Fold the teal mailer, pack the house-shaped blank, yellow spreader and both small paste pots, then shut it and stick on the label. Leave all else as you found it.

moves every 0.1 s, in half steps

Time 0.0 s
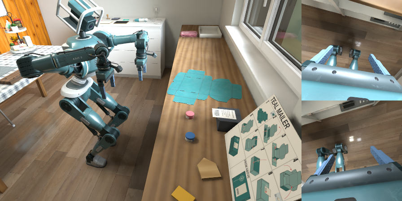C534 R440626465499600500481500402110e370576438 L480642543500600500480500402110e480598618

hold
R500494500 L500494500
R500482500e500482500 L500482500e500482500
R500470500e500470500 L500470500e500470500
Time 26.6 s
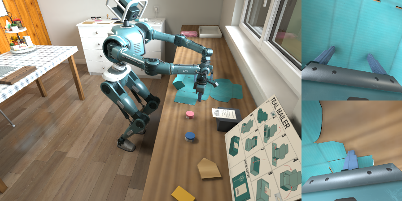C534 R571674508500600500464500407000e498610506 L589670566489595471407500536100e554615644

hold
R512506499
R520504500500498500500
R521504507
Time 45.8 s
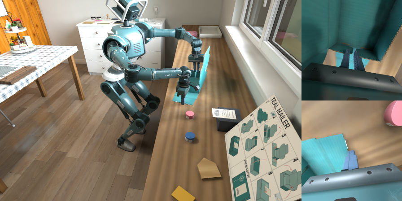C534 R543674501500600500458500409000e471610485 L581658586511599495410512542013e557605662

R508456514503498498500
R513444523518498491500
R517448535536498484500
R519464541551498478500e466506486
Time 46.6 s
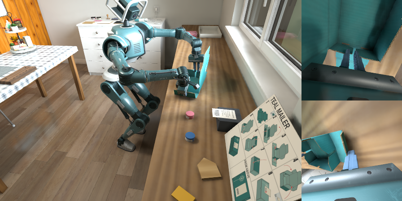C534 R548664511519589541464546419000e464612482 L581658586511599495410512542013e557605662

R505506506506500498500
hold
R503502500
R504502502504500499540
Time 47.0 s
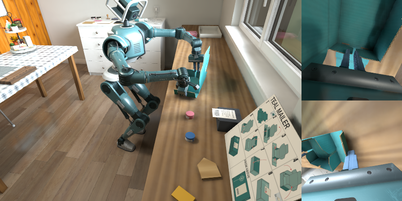C534 R548664511520588543464547419000e464612482 L581658586511599495410512542013e557605662

R509490511527500489540
R514478524551498478540
R521478540562498472540
R527486550560500473540
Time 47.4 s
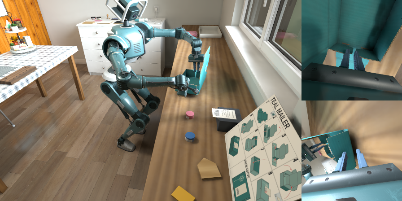C534 R551660517531565569474576440033e460618482 L581658586511599495410512542014e557605662

R530490558544500481500
R531492562527500489500e517522512
R532490564509500495500
R531494562497500502500
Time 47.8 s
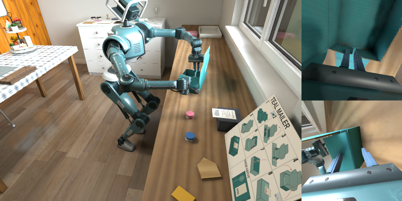C534 R557657529536551578480586454060e462623485 L581658586511599495410512542013e557605662

R529498559482500509500
R526504553470500514500
R518504532476502511500
hold
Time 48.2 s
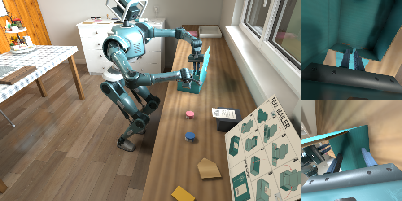C534 R560657538532564570473577441060e470619486 L581658586511599495410512542013e557605662

R503504500498500501500
hold
R503506500497500500482
R504510499480500498500
R505514496461502495500
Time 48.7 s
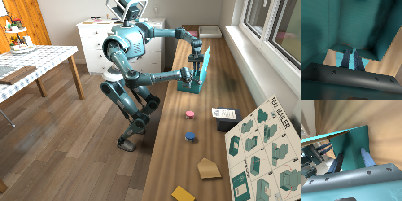C534 R561657538533567566474574438051e470618486 L581658586511599495410512542013e557605662

R503514495449504494500
R503514498448508492500
R503512498448510492500
R504510502449510494500
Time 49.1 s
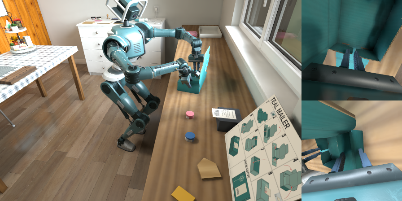C534 R561659538539584537475549417042e472611486 L581658586511599495410512542013e557605662

R504510502451512493500
R503512500451514490500e532472515
R504514499451516490500
R504518499453520489500
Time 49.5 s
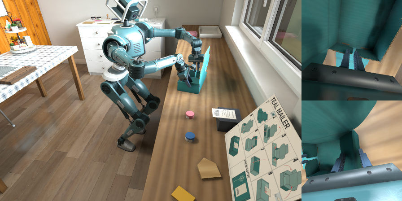C534 R561660538547588503469520407042e479605489 L581658586511599495410512542013e557605662

R504526499456520483500
R503530498461518480500
R503522498476510486500
R503510498491504495500
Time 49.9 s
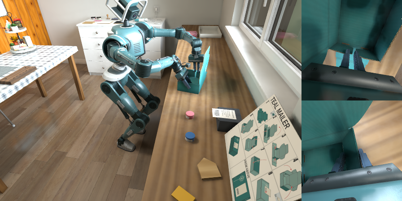C534 R561665538556579475459500409042e486607494 L581658586511599495410512542013e557605662

R503504498
hold
R503504498500500500490
R501504492500500500490
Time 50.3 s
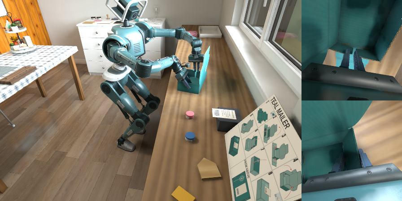C534 R561665538557578475459500409039e486608494 L581658586511599495410512542013e557605662

R499506486500500500490
R498508481500500500490
R500508480498500501470
R498504481
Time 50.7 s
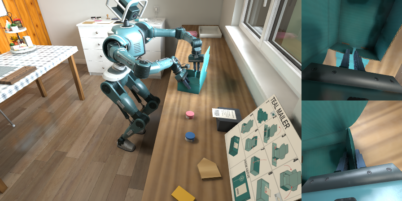C534 R561666536557578476460501408019e484608492 L581658586511599495410512542013e557605662

R500504487
hold
R501504492498504501500
hold
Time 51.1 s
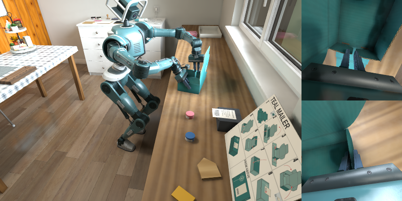C534 R560666535557578476460501408013e483608492 L581658586511599495410512542013e557605662

hold
hold
hold
hold
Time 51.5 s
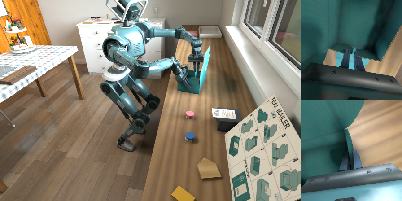C534 R560666535557579476460501408011e483608492 L581658586511599495410512542013e557605662

hold
hold
hold
hold
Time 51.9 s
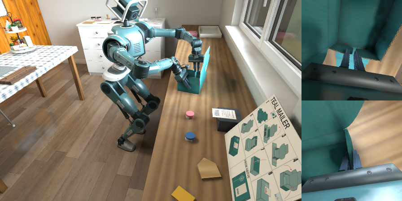C534 R560666535557579476460501408009e483608492 L581658586511599495410512542013e557605662

hold
hold
R503498498
R503494498
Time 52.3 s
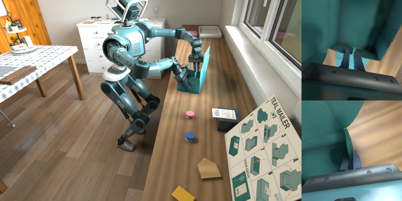C534 R560666535557579476460501408009e483608492 L582658586511599495410512542013e557605662

hold
hold
hold
hold
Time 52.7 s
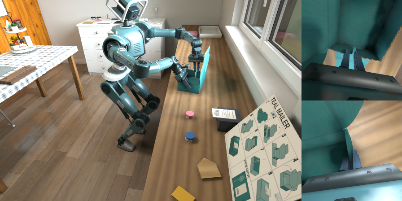C534 R560665535556579475460500408008e483608492 L582658587511599495410512542013e557605662

hold
R503500498500502500507
R502500496499502498500
R502508496491502495500
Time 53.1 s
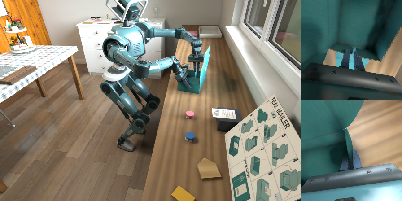C534 R560665535556579475460500408009e483608492 L582658587511599495410512542013e557605662

R503516495485502491500
R502522496487502493507e513506510
R502528496
R500534497496504501507
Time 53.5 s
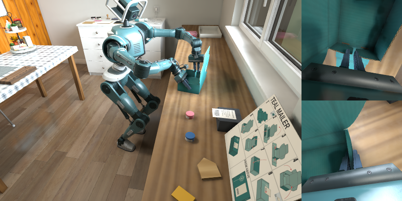C534 R560666534561574471460496408011e484608493 L581658586511599495410512542013e557605662

R500536497
R500530497
hold
hold
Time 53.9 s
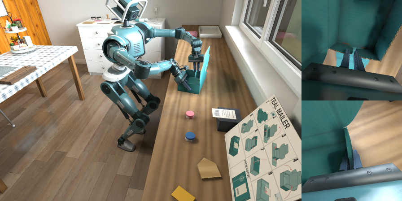C534 R560668534561574470460496408011e484609493 L581658586511599495410512542013e557605662

hold
hold
hold
hold
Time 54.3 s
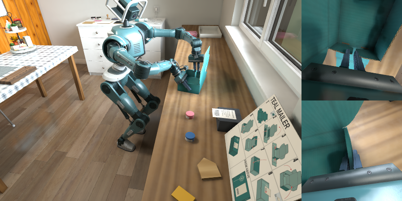C534 R560668534561574470460496409011e484609493 L581658586511599495410512542013e557605662

hold
R502530499497502502510
R502536499497502502505
hold
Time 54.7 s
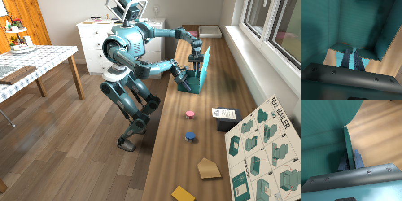C534 R560669534560574470460496409016e484609493 L581658586511599495410512542013e557605662

hold
hold
hold
hold
R503520498496502498484
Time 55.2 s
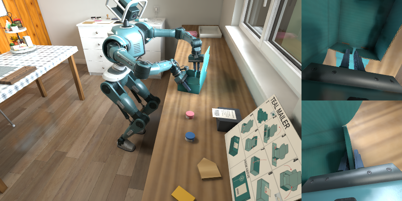C534 R560669534559575471460496409016e484609493 L581658586511599495410512542013e557605662

R503512498
R503504498
R503496498
hold
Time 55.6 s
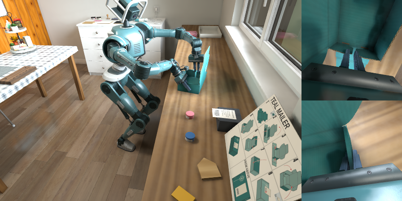C534 R560668535559576472460497408010e484609493 L582658587511599495410512542014e557605662

hold
hold
R502510496493502498504
R503518495
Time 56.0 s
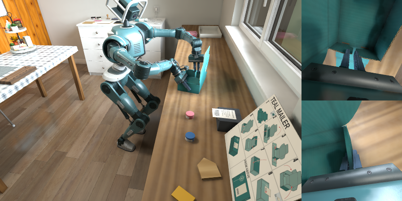C534 R560669535559576472460497408010e484609493 L581658586511599495410512542013e557605662

R503526495
R503528495
hold
R503530495
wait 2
R503534495493504498506
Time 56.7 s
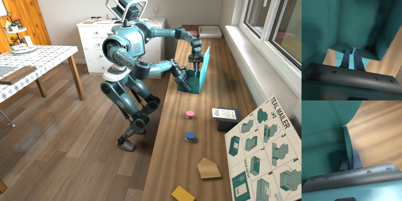C534 R560669535559576472460497408010e483610493 L581658586511599495410512542013e557605662

R503538495
R503540495
hold
hold
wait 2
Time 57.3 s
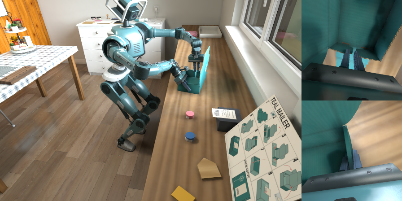C534 R560669535559576472460497408010e483610493 L581658586511599495410512542013e557605662

R503538495492504499510
R503540495492504499506
hold
hold
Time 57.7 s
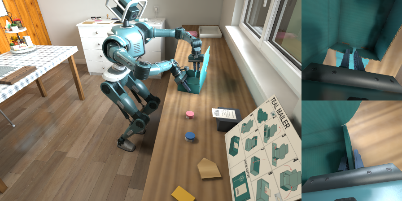C534 R560670534558576471460496408016e484610493 L581658586511599495410512542013e557605662

hold
hold
hold
R506536498495502494500 L497496510505492509486
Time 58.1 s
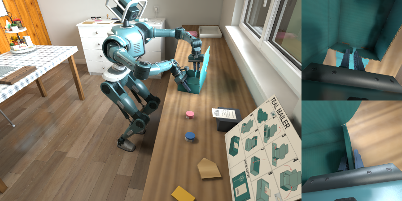C534 R560670534558576471460496408016e484610493 L581658587511599495410512542014e557605662

L496468518506484513500
R505536496 L500462533503466513500
L506476549501448512500e498486537
L512494570502428509500e496492554
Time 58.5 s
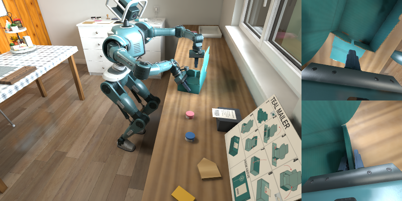C534 R560670534558576471460496408016e484610493 L581651595503600499401503515000e557603666

L515502580501416507500e494496563
L521508578501412504500
L524514570501414504500
R505532496 L531522559501416502500
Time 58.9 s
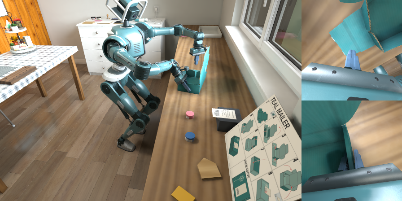C534 R560670534558576471460496408016e484610493 L585652611500600500411500454000e555603678

R505526496 L539532556500416500500
L556542555500412500500
L568550554500414500500e496516511
R503526498 L554560536501442502500e499518498
